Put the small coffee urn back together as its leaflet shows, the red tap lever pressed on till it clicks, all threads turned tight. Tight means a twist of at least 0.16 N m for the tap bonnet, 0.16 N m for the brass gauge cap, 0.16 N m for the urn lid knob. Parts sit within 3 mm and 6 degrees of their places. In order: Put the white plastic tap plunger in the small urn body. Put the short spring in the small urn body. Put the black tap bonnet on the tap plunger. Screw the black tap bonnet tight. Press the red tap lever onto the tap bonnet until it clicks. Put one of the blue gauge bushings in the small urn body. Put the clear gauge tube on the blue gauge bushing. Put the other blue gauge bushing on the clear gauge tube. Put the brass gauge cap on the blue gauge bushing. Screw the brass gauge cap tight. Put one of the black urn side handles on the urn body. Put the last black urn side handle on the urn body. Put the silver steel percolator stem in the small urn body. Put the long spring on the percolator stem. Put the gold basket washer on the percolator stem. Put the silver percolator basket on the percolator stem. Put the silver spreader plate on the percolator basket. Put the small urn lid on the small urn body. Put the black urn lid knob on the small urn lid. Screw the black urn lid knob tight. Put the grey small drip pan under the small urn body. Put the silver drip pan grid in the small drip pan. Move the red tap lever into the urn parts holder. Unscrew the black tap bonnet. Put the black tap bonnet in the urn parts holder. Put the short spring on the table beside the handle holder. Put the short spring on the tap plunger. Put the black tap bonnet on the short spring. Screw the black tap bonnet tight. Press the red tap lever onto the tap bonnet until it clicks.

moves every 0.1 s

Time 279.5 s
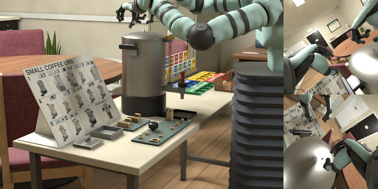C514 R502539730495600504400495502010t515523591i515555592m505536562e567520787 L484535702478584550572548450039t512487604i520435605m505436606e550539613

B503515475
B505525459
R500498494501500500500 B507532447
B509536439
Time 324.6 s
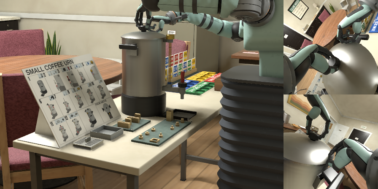C514 R510551749455579459413451503000t514534589i516542591m506538553e617553784 L503542729500600499554499416028t511480604i520440605m505440605e511508637

L501499498500552499500
L501499498500551499500
L501499499501551500500
L501499498501552500500
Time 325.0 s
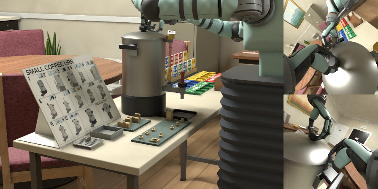C514 R510551749455579459413451503000t514534589i516542591m506538553e617553784 L502542729500600500479500402028t511480604i520440605m505440605e512517637

L502499498500544500500t503483495i499509498m500508497
L502498499500523500500t501497500i500502500m500502500
L502498498t500501500i500499500m500499500
Rt502507497i501493496m500501498 Li500498500m500498500
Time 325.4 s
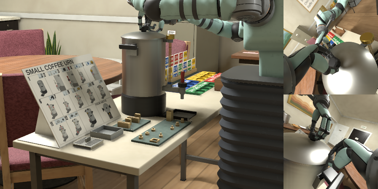C514 R510551749455579459413451503000t514534589i516542591m506538553e617553784 L503541729501600501450501413032t511483605i520439605m505439605e514517644

Rt502502499i501498498 L501498497499490501500t500500499i500497500m500497500
Rt501500500i500499499m500500501 L500498498499470501500t501501500i500497500m500497500
Rm500499503 L500499498500454500500t502499500i500505500m500505500e493499475
Rt501503499i500496498m500499504 L500499497501449500500t502499500i500505500m500505500
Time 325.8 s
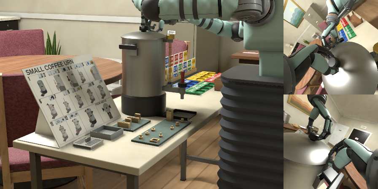C514 R510551749455579459413451503000t513534589i516543591m506538553e617553784 L503541729500600499499499400033t511484604i520439605m505438606e512517637

Rt502507496i502492495 L500499498501456500500i500505500m500505500
Rt503509495i503491494m500500501 L500500498501475500500t502491499i500503499m500504498
R500501498t502507496i502492495m500500498 L500500497500500500500t502480495i499507498m499509496
R500502498t502503499i502496498 L499500497499527500500t503470490i498512496m499514494
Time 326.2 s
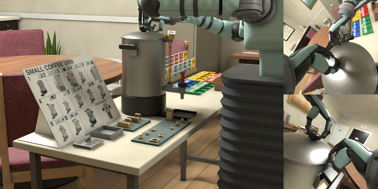C514 R510551749454579459413451503000t514535589i516542590m506538554e617553783 L503542729500600500520500402028t513481604i520440605m505439605e511513634

Rt501499500i501500500m500500498 L499499498499541500500i498513496
R499502497m500500501 L499499498500536500500i498514496m500515495
Rm500500502 L500500498501527500500t501473490
Rt501502500i500496499m500499503 L500500498500524500500t500473490
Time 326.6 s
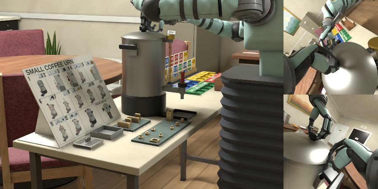C514 R510551749454579459413451503000t514534588i517543590m506537554e617553783 L503542729500600500470501404027t515480604i519440605m505440605e512517639

Rt502507498i501492496 L500499499500520500500t499473490i499514496
Rt502509496i501490494m500500499 L500499499500510500500
L501500498
Lt496472490
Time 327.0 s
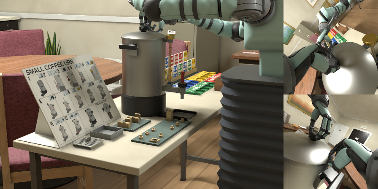C514 R510551749454579459413451503000t514534588i516542590m506537554e617553783 L503541729500600501458501409027t516480604i520441605m504441605e513517642

Rt502510496m500501499
Rm500501499 L500499498500500500500
Rt503510496i502490494
Rm500500499 Lt495472489
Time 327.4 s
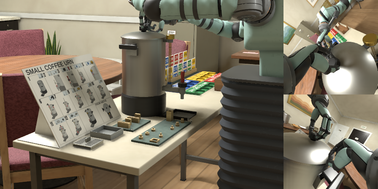C514 R510551749454579459413451503000t514535589i516542590m506538553e617553783 L503541729500600501459501409027t516480604i520441605m505440605e513518642

hold
Rt502507497i502492496m500500498 Lt496480494i499510498m500510497
Rt502502499i501497498 Lt499494499i500503499m500503499
Rt501499501i501499500m500500499 Lt501501500i500499500m500499500
